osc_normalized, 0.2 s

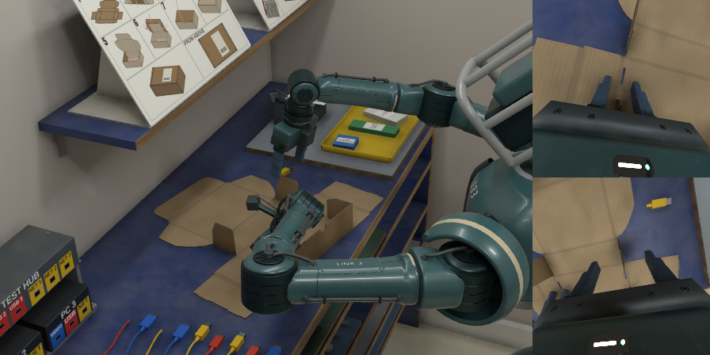R 622 -43 928, 22 2 -98, 4 -100 -1, 79. L 527 183 840, 59 2 -81, 5 -100 1, 36. Base. Camera -375 1181 1851, 56 -64 -52, -77 -64 -4

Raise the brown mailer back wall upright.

[0.002, -0.006, 0.001, 0.000, 0.000, 0.000, -0.38, 0.000, 0.000, 0.000, 0.000, 0.000, 0.000, 0.35, 0.000, 0.000, 0.000]
